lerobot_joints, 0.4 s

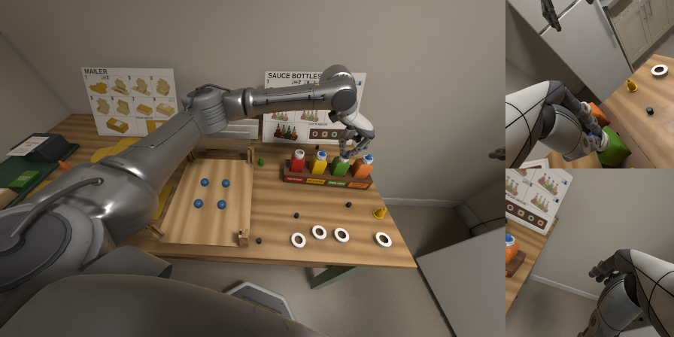R joints 52 105 -42 107 -87 60 -155, 538 -439 247, 0 0 -100, 100 0 0, 104, tips 9 -10 133, 25 112 135, 6 113 135, -11 113 131. L joints 80 26 -61 92 86 -63 -5, 621 -137 141, 0 0 -100, -10 100 0, 2, tips 17 -39 134, 25 -54 136, 7 -60 135, -11 -46 63. Torso joints 692. Base. Camera 129 23 528, 62 22 -75, 33 -94 0
{"right_j1.pos": 52.0, "right_j2.pos": 105.0, "right_j3.pos": -41.9, "right_j4.pos": 107.4, "right_j5.pos": -86.7, "right_j6.pos": 59.7, "right_j7.pos": -155.4, "right_grip.pos": 100, "right_thumb_x.pos": 8.8, "right_thumb_y.pos": -10.0, "right_thumb_z.pos": 133.1, "right_index_x.pos": 24.9, "right_index_y.pos": 112.2, "right_index_z.pos": 134.9, "right_middle_x.pos": 6.5, "right_middle_y.pos": 112.7, "right_middle_z.pos": 135.3, "right_ring_x.pos": -11.4, "right_ring_y.pos": 113.1, "right_ring_z.pos": 131.3, "left_j1.pos": 79.8, "left_j2.pos": 25.7, "left_j3.pos": -61.2, "left_j4.pos": 92.4, "left_j5.pos": 86.2, "left_j6.pos": -63.5, "left_j7.pos": -5.1, "left_grip.pos": 2, "left_thumb_x.pos": 16.6, "left_thumb_y.pos": -38.9, "left_thumb_z.pos": 134.1, "left_index_x.pos": 25.4, "left_index_y.pos": -54.4, "left_index_z.pos": 135.5, "left_middle_x.pos": 6.7, "left_middle_y.pos": -59.7, "left_middle_z.pos": 135.0, "left_ring_x.pos": -10.7, "left_ring_y.pos": -45.7, "left_ring_z.pos": 62.9, "t1.pos": 691.9, "forward.pos": 0.0, "left.pos": 0.0, "turn_left.pos": 0.0}

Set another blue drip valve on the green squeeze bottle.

{"right_j1.pos": 52.0, "right_j2.pos": 105.0, "right_j3.pos": -42.0, "right_j4.pos": 107.3, "right_j5.pos": -86.7, "right_j6.pos": 59.7, "right_j7.pos": -155.4, "right_grip.pos": 100, "right_thumb_x.pos": 8.8, "right_thumb_y.pos": -9.9, "right_thumb_z.pos": 133.1, "right_index_x.pos": 24.9, "right_index_y.pos": 112.2, "right_index_z.pos": 134.9, "right_middle_x.pos": 6.5, "right_middle_y.pos": 112.7, "right_middle_z.pos": 135.4, "right_ring_x.pos": -11.4, "right_ring_y.pos": 113.0, "right_ring_z.pos": 131.4, "left_j1.pos": 79.9, "left_j2.pos": 25.6, "left_j3.pos": -61.2, "left_j4.pos": 92.3, "left_j5.pos": 86.2, "left_j6.pos": -63.6, "left_j7.pos": -5.1, "left_grip.pos": 3, "left_thumb_x.pos": 16.6, "left_thumb_y.pos": -37.8, "left_thumb_z.pos": 134.1, "left_index_x.pos": 25.4, "left_index_y.pos": -55.4, "left_index_z.pos": 135.5, "left_middle_x.pos": 6.8, "left_middle_y.pos": -60.9, "left_middle_z.pos": 135.0, "left_ring_x.pos": -10.7, "left_ring_y.pos": -45.7, "left_ring_z.pos": 62.8, "t1.pos": 691.8, "forward.pos": 0.1, "left.pos": 0.0, "turn_left.pos": 0.0}
